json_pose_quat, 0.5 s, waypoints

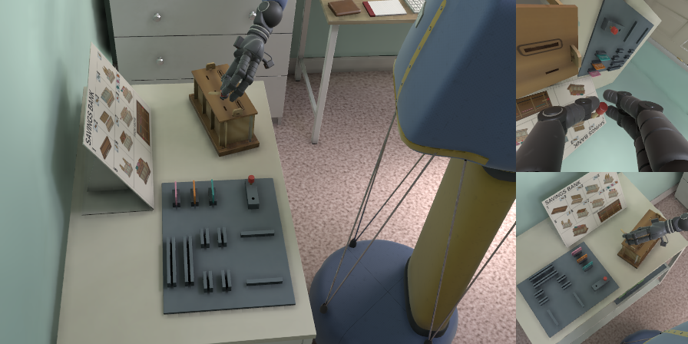R 617 -42 1021, 33 82 -47, -52 58 63, 7, tips 0 -15 177, 15 11 177, -15 17 178. Camera 466 1281 2110, 3 -69 -73, -99 -10 6
{"arm": {"position": [0.617, -0.042, 1.021], "rotation": [0.278, -0.164, 0.843, 0.431], "gripper": 0.007, "thumb": [0.000, -0.015, 0.177], "index": [0.015, 0.011, 0.177], "middle": [-0.015, 0.017, 0.178]}}

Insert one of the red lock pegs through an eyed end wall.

{"arm": {"position": [0.653, -0.119, 1.029], "rotation": [0.383, -0.370, 0.776, 0.338], "gripper": 0.000, "thumb": [0.000, -0.012, 0.176], "middle": [-0.015, 0.010, 0.176]}}
